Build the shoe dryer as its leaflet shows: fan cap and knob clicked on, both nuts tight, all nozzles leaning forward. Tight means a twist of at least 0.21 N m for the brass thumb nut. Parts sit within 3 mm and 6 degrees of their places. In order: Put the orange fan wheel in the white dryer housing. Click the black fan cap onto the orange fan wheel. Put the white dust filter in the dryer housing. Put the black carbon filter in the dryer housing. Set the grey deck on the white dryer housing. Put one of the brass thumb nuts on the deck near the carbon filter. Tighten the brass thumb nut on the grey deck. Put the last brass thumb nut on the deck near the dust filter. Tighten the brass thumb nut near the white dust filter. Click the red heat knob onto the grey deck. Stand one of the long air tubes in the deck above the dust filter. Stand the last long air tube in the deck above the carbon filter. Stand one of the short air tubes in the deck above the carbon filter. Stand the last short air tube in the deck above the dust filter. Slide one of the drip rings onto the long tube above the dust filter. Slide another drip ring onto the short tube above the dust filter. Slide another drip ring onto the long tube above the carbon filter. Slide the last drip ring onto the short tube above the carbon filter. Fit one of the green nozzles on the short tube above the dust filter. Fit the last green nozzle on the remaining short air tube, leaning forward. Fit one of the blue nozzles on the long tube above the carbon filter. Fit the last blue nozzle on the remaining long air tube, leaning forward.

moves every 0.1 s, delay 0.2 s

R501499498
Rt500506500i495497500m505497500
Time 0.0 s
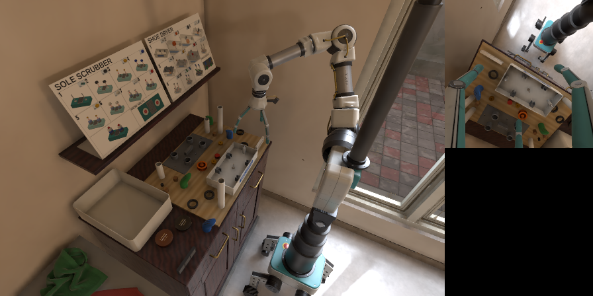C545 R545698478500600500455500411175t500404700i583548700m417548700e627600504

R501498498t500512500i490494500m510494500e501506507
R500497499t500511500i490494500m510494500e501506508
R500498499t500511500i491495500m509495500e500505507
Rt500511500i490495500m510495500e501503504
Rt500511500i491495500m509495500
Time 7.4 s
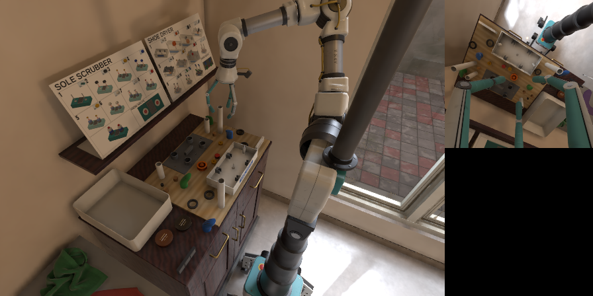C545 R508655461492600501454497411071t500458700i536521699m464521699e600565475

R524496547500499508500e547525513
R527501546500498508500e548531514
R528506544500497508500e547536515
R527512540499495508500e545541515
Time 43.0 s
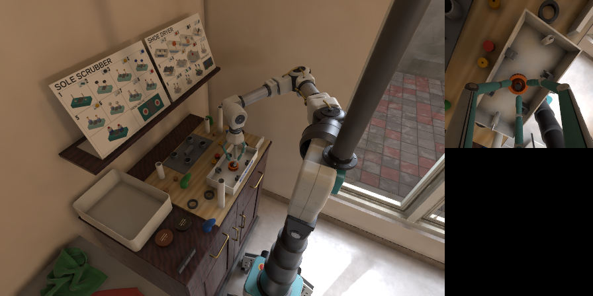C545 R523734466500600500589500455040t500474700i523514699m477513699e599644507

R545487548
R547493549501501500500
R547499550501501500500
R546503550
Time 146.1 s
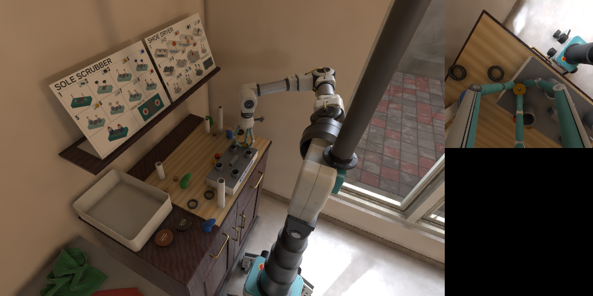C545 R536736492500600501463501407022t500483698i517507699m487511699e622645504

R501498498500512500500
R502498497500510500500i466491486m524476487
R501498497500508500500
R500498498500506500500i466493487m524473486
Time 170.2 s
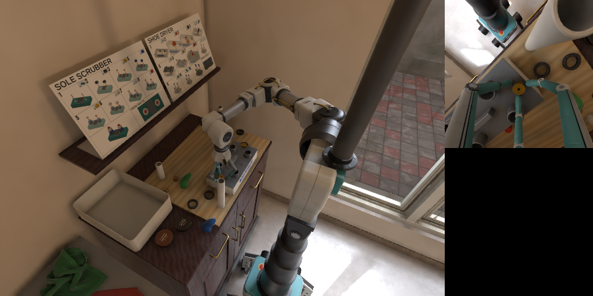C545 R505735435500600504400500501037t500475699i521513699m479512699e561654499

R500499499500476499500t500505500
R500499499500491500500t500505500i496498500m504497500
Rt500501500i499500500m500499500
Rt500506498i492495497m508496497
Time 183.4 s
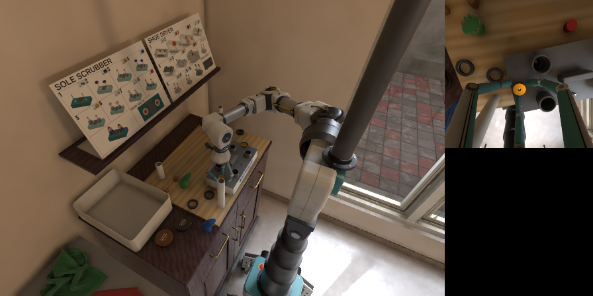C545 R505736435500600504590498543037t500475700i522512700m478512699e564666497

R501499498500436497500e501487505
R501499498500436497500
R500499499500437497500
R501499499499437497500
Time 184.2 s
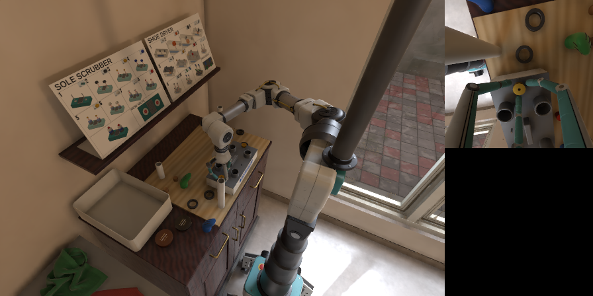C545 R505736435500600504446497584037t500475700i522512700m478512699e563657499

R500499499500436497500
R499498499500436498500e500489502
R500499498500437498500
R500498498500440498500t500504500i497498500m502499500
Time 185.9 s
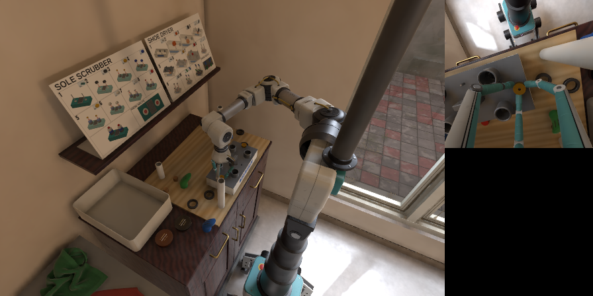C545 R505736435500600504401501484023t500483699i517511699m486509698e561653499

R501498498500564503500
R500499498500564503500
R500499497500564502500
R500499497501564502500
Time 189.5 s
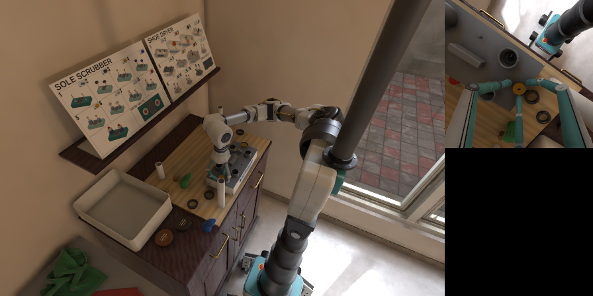C545 R505736435500600503466503406037t500475700i522512700m479513700e567678493

R501499498500436498500
R501499498500436498500e499484506
R501499498500436497500
R500499498500436497500
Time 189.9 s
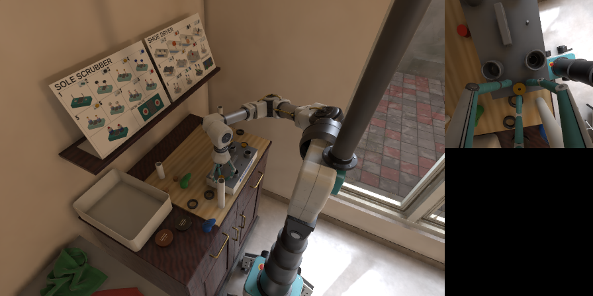C545 R505736435500600504541503409037t500475700i522512700m479512699e566674495

R501499498500436498500
R501499498500437498500
R502499498500437498500
R501498499500437497500
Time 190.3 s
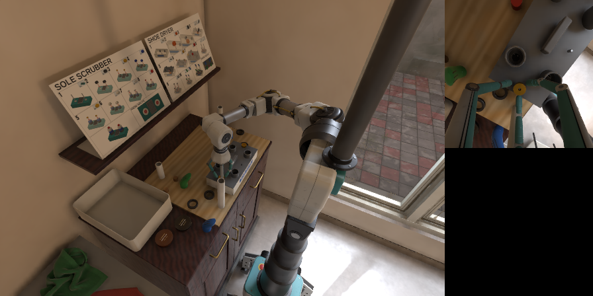C545 R504736435500600504594501467037t500475700i522512700m479512699e564669496

R501499499500436497500
R501499499500436497500
R501499499499436497500
R501498499499436498500e503486505
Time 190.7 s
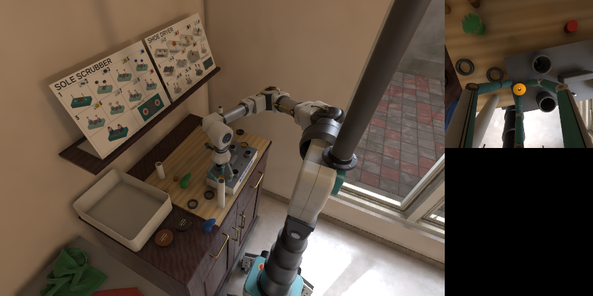C545 R505736435500600504585497553037t500475700i522512700m479512699e563664497

R501499499499436498500
R501499499500437498500
R501499498500437497500
R500499499500436497500
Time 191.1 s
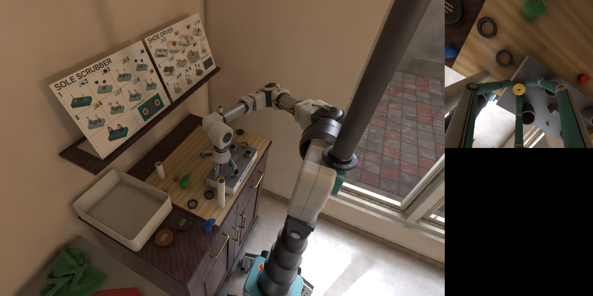C545 R505736435500600504530496595037t500475700i522512700m479512699e563661498

R500499499500436497500
R500499499500436498500
R500499499500437498500
R500499499500436498500
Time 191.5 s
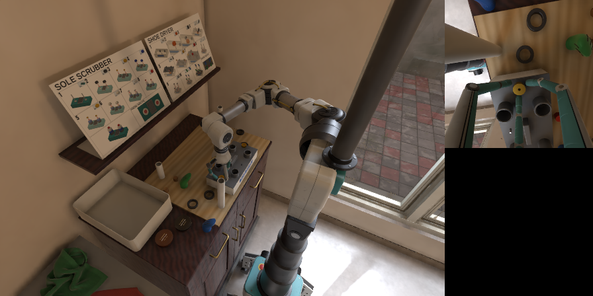C545 R505736435500600504444497583037t500475700i522512700m479512699e562657499

R500498499500436497500
R500499499500436497500
R500499499500437497500t500501500i499499499e500489502
R500499499500449498500t500505500i495497499m504498500
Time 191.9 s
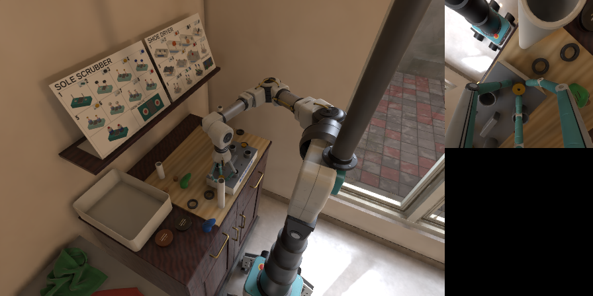C545 R505736435500600504404499527037t500475700i522512700m479512699e562655499

R500499498500469499500t500505500
R500499498500486499500t500505500i496498500m504498500
Rt500505500i501501500m504497500
Rt500501500i499500500m500499500
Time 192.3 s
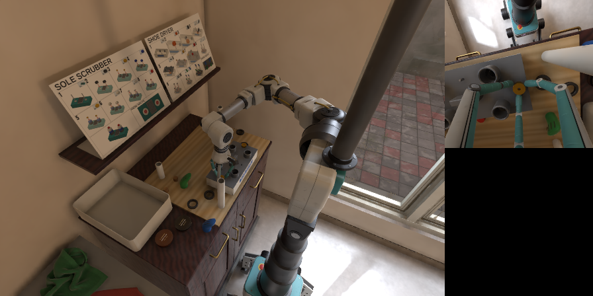C545 R505736435500600504407501463028t500480700i518510699m482511699e561652499

R501499499t500507497i491494497m507495497
Rt500512495i484490494m514492494
Rt500513495i484490494m515491494
Rt500514495i482489493m517490493
R500498499500505500500t500514496i481489493
R500498499500524501500t500515495i481488492m518489493
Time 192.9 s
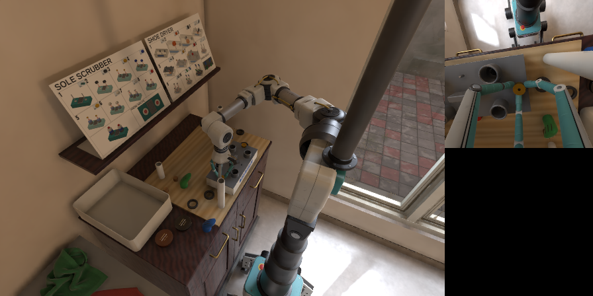C545 R505736435500600504408502461023t500483698i516510699m485509698e561652499

R500498498500544502500i480488492
R501498498501557502500i479488492m518488493
R501498498501561502500t500516495i478489492
R501498498501562503500i477488491m519487492
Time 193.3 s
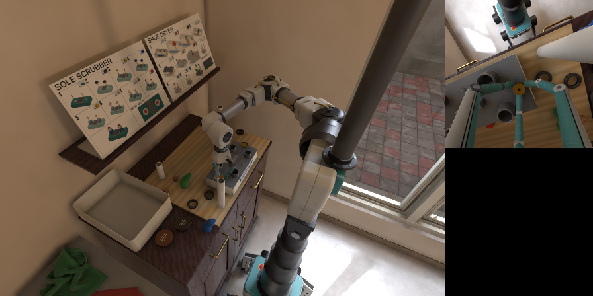C545 R505736435501600504400500504023t500483698i517509699m486509698e561653499

R501498498500562503500t500517495
R501498498500562503500t500517494m520487491
R500498498500562503500i476487490m521486491e504505500
R500498498501563502500t500518494
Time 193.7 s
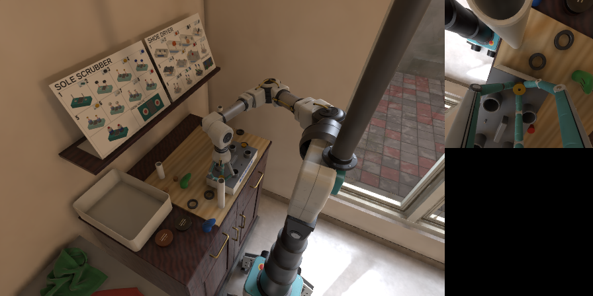C545 R505736435500600503431498573022t500483698i516510699m486509698e562657499

R500498498501563502500i475486490m522486491
R500498498501563503500m523486490
R500498498501562503500t500519494i474486489m523485490
R500498498500562503500t500520493m524485489
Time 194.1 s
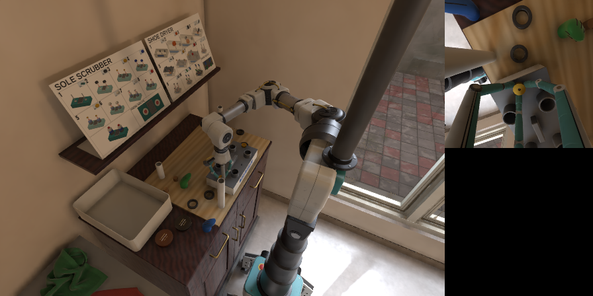C545 R505736435501600504503496600022t500483698i516510699m485509699e563660498

R500498498500562503500i474485488
R500498498501562503500
R500498498501562502500
R499498498501562502500
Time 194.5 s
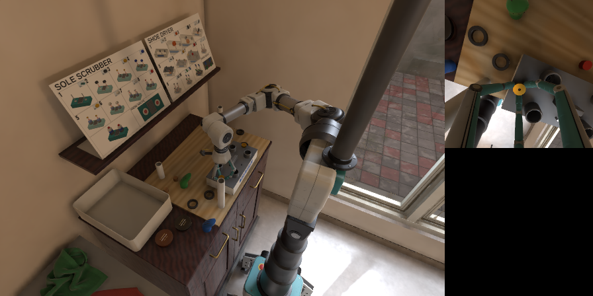C545 R505736435500600504572498569022t500483698i516510699m485509698e564664498

R499498499500563502500e504507499
R500498499501563503500
R500498499501562503500
R500498499501562503500
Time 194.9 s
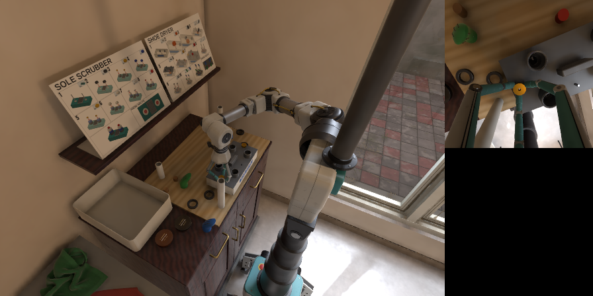C545 R505736435501600503600499507022t500483698i516510699m486509698e564666497

R500498499500562502500
R500498499500562502500
R500498499501562502500
R500498499501563502500
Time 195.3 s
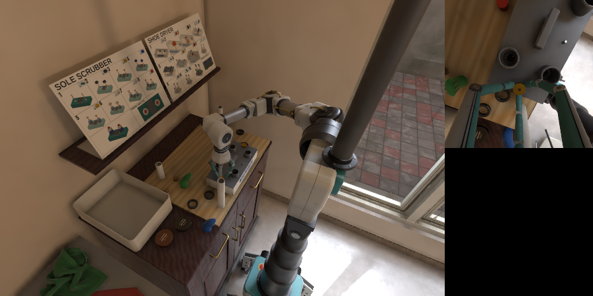C545 R505736435500600503569502428022t500483698i516510699m486509698e565671496

R500498499501558502500t500514496i480489492m517488493
R500498499501541502500t500504499i494497498m505497498
R500498499501522501500t500499500i501500500m499500500
Rt500499500i501501500m499501500
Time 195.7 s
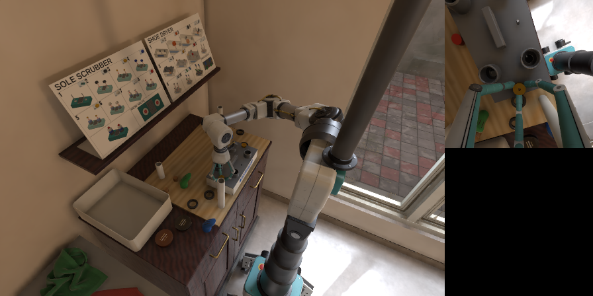C545 R505736435500600503512503401023t500483699i516510699m486509698e566675494

Rt500498500i500501500m498500500
Rt500498500i501501500m498501500
R501499498500500500500t500497500i502502500m497501500
Rm498501500
R501500498500495500500t500498500i501501500m498501500e503495503
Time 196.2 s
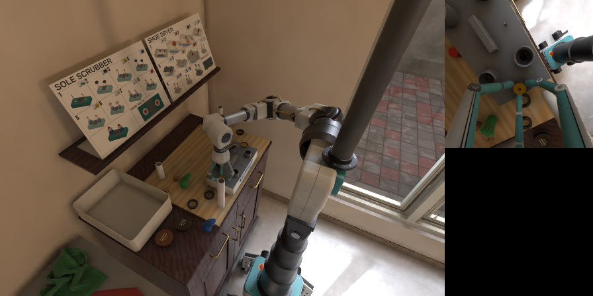C545 R504736435500600504500504400029t500480699i520511699m483511699e566676494

R500499498500475499500t500498501m498501501
R500499498500455498500m498501501
R500499498500441498500t500498500i501500500
R500499498500437498500t500499500m499500500
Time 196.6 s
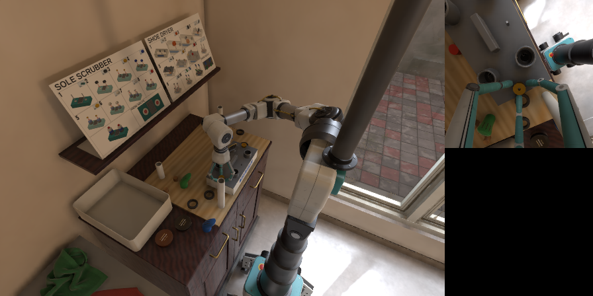C545 R505736435500600504517504402035t500476699i521513699m480512699e566674495

R501499498500436498500m499500500
R501499498500436497500
R501499498500436497500
R501499498500436497500
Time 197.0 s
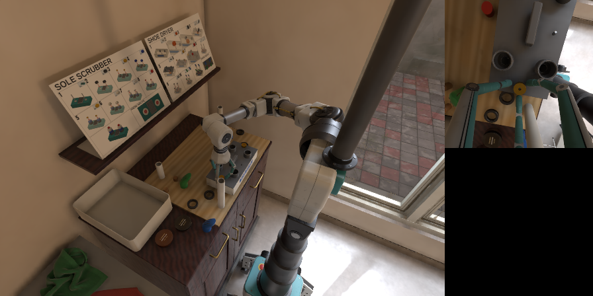C545 R504736435500600504576503435037t500475700i522513699m479512699e565671496

R502499498500436497500
R502499499499436498500
R501499499499436498500
R501499499500441498500t500504500i497498500m503498500
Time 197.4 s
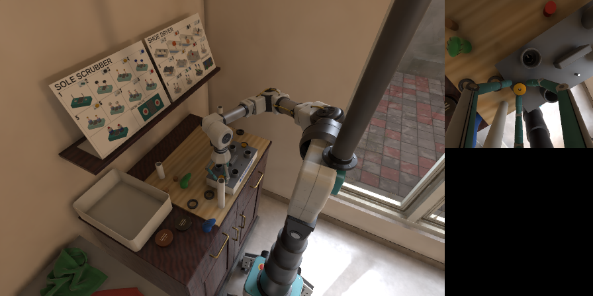C545 R505736434501600504598499519037t500475700i522513699m479512699e564666497

R501499498500458498500t500505500i496497500m504498500
R500499498500478499500t500505500i496498500m504498500
R500499498500492500500t500505500i496498500m504498500
Rt500501500i499499500m501499500
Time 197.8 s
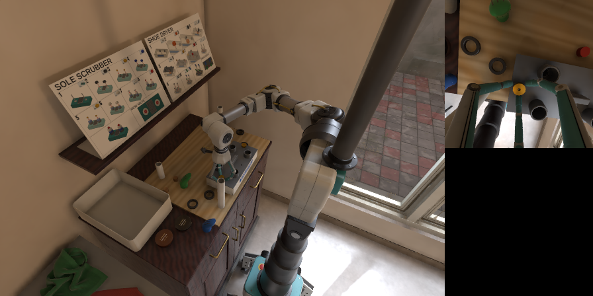C545 R505736435500600504567497574029t500480700i519511700m482511699e563663498

Rt500507497i490494496m509494496
Rt500514495i481489493m518489493
Rt500519493i475486490m524487490
R501498499500504500500t500520493i473485489m526486489e502496502
R500498499500519500500t500520492i472484487m527486488
